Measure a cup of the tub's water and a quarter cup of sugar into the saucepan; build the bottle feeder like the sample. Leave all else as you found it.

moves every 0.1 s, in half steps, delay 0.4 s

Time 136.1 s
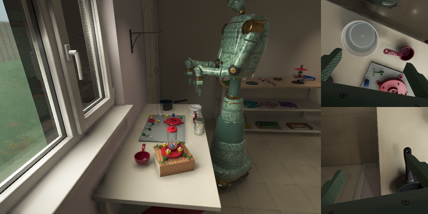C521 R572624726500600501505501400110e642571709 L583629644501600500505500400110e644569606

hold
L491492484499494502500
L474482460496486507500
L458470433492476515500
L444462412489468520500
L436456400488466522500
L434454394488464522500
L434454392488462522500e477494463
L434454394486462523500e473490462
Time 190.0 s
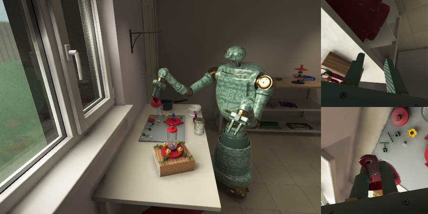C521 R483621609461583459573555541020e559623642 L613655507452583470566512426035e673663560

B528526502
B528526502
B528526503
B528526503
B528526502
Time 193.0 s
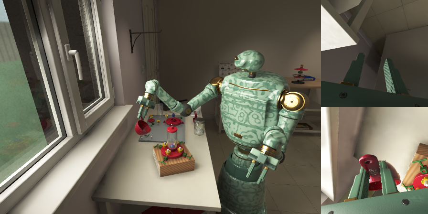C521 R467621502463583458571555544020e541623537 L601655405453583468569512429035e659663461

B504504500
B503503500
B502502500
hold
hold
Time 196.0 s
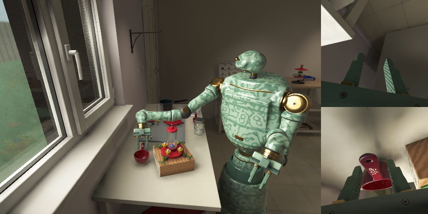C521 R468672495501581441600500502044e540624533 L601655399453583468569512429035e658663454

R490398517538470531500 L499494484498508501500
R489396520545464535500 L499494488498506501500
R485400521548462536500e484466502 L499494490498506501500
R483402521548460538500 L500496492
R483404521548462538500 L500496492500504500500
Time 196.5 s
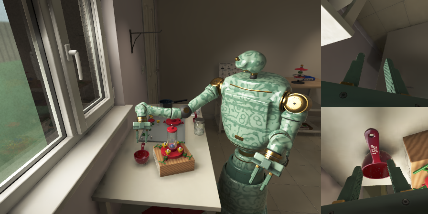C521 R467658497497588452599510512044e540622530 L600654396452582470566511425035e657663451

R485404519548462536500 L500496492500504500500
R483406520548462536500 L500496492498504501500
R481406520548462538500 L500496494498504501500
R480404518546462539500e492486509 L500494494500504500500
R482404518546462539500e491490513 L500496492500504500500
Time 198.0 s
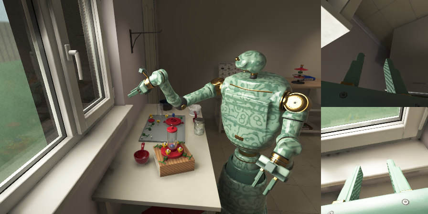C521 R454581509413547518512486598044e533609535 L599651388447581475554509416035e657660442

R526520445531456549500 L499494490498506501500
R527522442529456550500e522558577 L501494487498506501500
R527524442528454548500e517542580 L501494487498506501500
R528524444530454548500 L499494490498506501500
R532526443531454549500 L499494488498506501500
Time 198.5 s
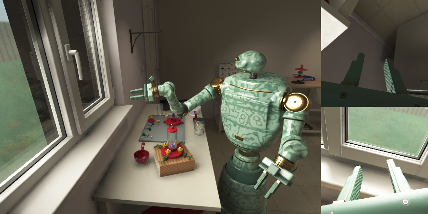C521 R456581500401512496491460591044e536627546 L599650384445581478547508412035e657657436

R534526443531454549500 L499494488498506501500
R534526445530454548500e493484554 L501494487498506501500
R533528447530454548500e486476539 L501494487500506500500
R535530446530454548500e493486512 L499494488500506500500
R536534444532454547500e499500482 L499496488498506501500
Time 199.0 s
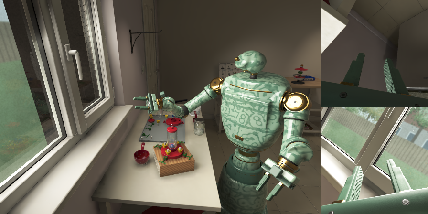C521 R465588482418474450483427566044e540637564 L598648380444580480542507409035e657656433

R535536446533456549500e497502461 L501494487498506501500
R535538448533456549500 L501496487498506501500
R536534452530454548500 L499494488498506501500
R538536452532454547500e477462436 L499494488498506501500
R537536454530458546500 L501494489498506501500
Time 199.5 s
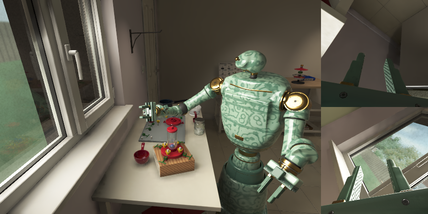C521 R475597467461467414499407537044e539635570 L598647376442580483536506407035e657653430

R525524470520474527500 L502496493500504500500
R510506491507490510500 L501498498
hold
hold
hold
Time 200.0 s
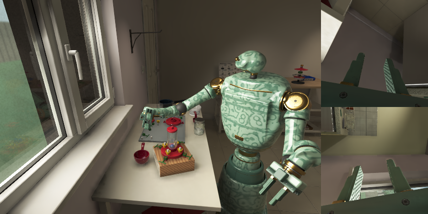C521 R484607454509486401529406516044e535628555 L598646373441580485531505405035e657652427

hold
B499499499
B496495497
B491490494
R500498506500500500500 B485484490
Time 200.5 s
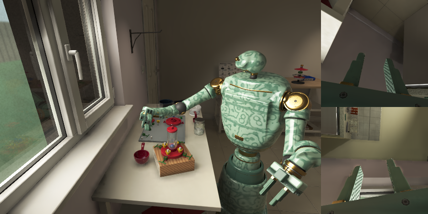C521 R485607454511488401530406515044e534626553 L598646373441580486531505405035e657651426

B480479486
B476475484
B473471481
B470467479
B467464477
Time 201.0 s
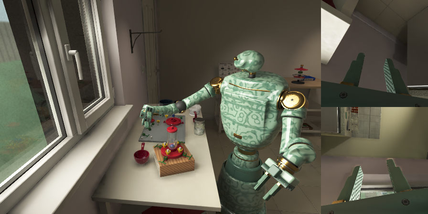C521 R483607464509488401531406514044e535626560 L595646381441580487528506404035e656651432

B464462476
B463460474
B462460474
B462460474
B463460474
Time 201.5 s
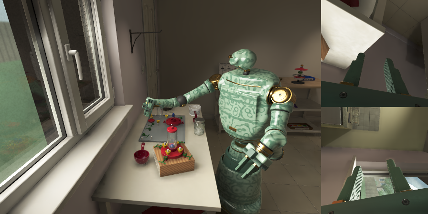C521 R481607501501488401532406512044e540626591 L585646410440580492521505402035e650651454

B464461475
B466464477
B469467479
B472470481
B476474483
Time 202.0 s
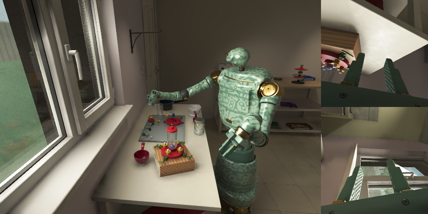C521 R482607548491488401533406509044e549626632 L577646447440580497511505401035e646651484

L500500500 B480479486
B485484489
B490489493
B495494496
hold
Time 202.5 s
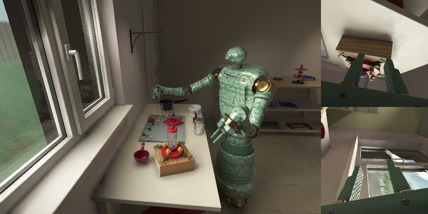C521 R486607583484488402533406507044e560626663 L574645475440580502504505400035e645651509

hold
hold
hold
R502496501 L501494502
R502486499 L500468500e512484463
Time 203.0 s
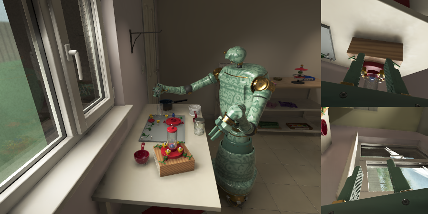C521 R488607592482488402533406506044e564626673 L573646482440580503502505400035e645651516

R504472499502500501500 L501438502502498499500e526462424
R517460493509496504500 L499410511509494495500e529430392
R534456486516492506500 L496396524520490490500e523398383
R556468478527486509500 L495408541536480481500
R577486470541482513500 L495432554551470473500
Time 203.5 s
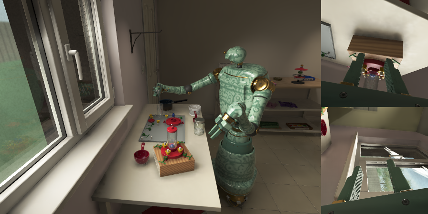C521 R488605591482488402534406506044e563625673 L573641482440580503502505400035e646650513

R586504465546480514500 L492458560558466469500
R586516465548478515500 L490474561558466469500
R586524467548478515500 L488488562558466469500e481464493
R585524469548478515540 L489494563558464469540e482484501
R587528469548478515540 L487500564558466471540
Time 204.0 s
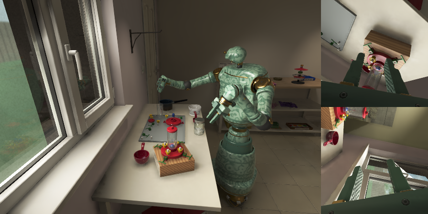C521 R499598587491508401540409490044e561617679 L571621490450585514519527406035e650625487

R585530471548478515540 L485504563556466471540
R585532471546478516525 L485508563556466469535
R584534474546478514500 L485510563556466469500
R584536474548480513500 L484514561556466469500e499538519
R582538474548480515500 L484516559556466469500
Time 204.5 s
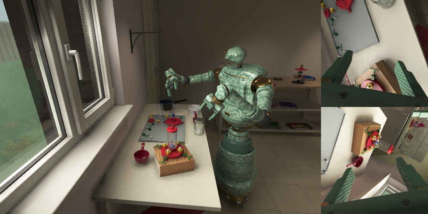C521 R524605577506553415558429460084e557605679 L568618508466581549561558447087e646616485

R580540475548478515500 L484520559556466471500
R580542475548478515500 L484524559554466472500
R580546475546480514500 L481528557554466470500
R581554477546480514500 L480536554554466470500e522568540
R577568478546480514500 L480550554554468472500
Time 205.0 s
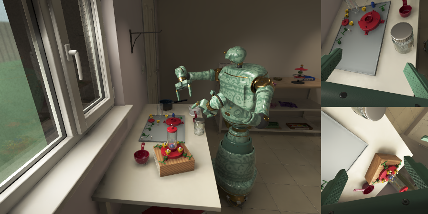C521 R544614570510582444573456448100e554593667 L563621523467561572586552495110e645623488

R569580480541482513500 L482562547549470474500
R548588486527486509500 L488572532532478482500
R525584493514492504500 L494572516516488491500
R510554499 L498546507507496496500
R504518501502500499500
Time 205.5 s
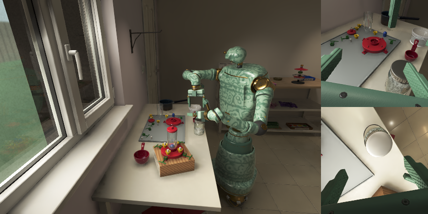C521 R565628564504599486587489452100e557583643 L558631538455531584589516542110e650640498

L502500501
hold
R498502499
R496520495
R496540493
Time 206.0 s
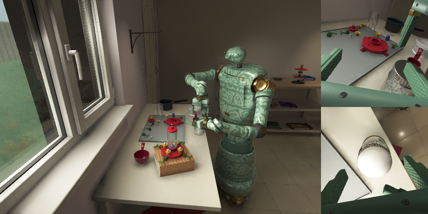C521 R572645562500600500590500457100e560588633 L556645542448521583585499553110e655648505

R496548495
R497542497498500501500
R500524500
R502510501500500500460
R502502499501500502460
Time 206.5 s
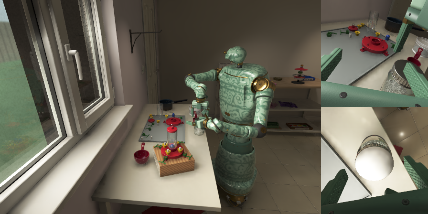C521 R571651561500600500590500457100e561591632 L556645542449521583585500553110e655648505

R502500499500500500460
R500498500498500501460
R500492500498500501490
R500466500500500500490
R500434500500502500490
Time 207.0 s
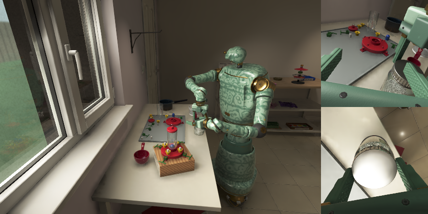C521 R571656560500600500590500457073e561596632 L556645542449521583585500553110e655648505

R500400500500506500500
R496380501500512500500e504422499
R489372497500530500500
R484378494498548501500
R477406492499562502500
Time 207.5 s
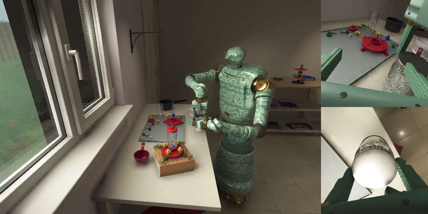C521 R570646560500600500590500456073e561591632 L556645542449521583585500553110e655648505

R473438491499572502500
R471464492498576501500
R471478492496576501500
R473492491499576502500
R473500491501576502500
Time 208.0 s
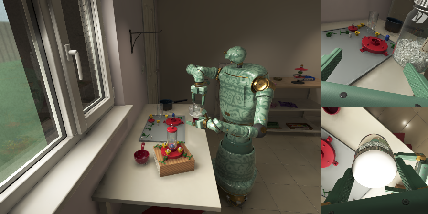C521 R566618559500600501566501425073e564569631 L556644542449521583585499553110e655648505

R474508491500574500500
R474514491498574501500
R476520490500574500500
R478524488500574500500
R480534481500574500500
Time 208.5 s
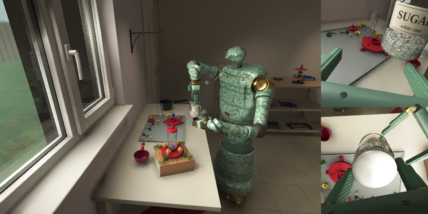C521 R558616557500600500500500400073e568561629 L556645542449521583585500553110e655648505

R485540477501570502500
R496544472501550502500
R508542471500530500500
R511526480
hold
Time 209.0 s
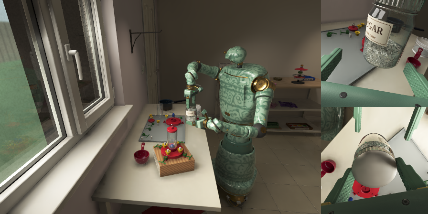C521 R552624553500600500436500423073e571562623 L556645542449521583585500553110e655648505

hold
R501496502500500500500
hold
hold
R502496501
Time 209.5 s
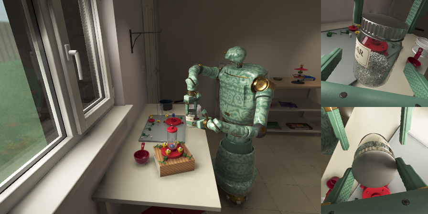C521 R553631548500600500422500437073e573567617 L556645542449521583585500553110e655648505

L499500504
L488506522e487510518
L477512542
L473512549
L477510542
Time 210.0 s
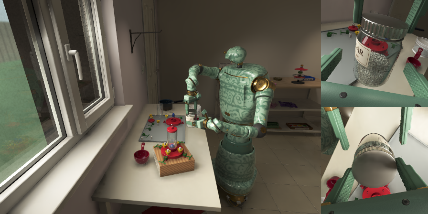C521 R553631548500600500422500437073e573567617 L556645542449521583585500553110e655648505

L486506525
L496502509
hold
hold
L500498500501500502460
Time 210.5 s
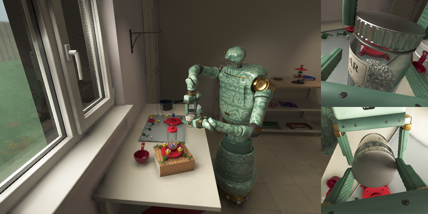C521 R553631548500600500422500437073e573567617 L550648552449521583585499552110e650650511

L501498502501500502460
L501498502500500500460
L500498500498500501490
L500498500498500501490
L500498500500500500490
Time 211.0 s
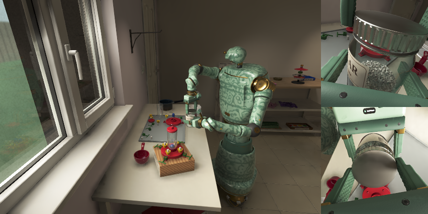C521 R552631548499600500422499437073e573567617 L550648553449521583585500552077e649651512

hold
hold
hold
hold
B500497497
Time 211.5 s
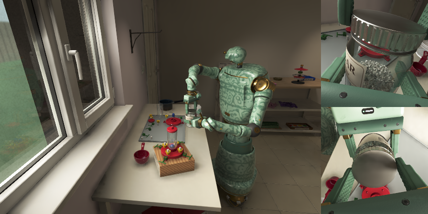C521 R552631548499600500422499437073e573567617 L550648553449521583585500552078e649651512

B498487487
B496474473
L498498509 B494462459
B493454450
B492449445
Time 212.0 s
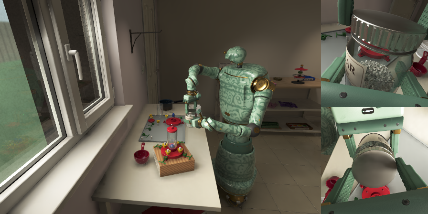C521 R552631548499600500422499437073e573567618 L550648553449521583585500552078e649651512

B491447444
B492449446
B493456453
B495466464
B497479477
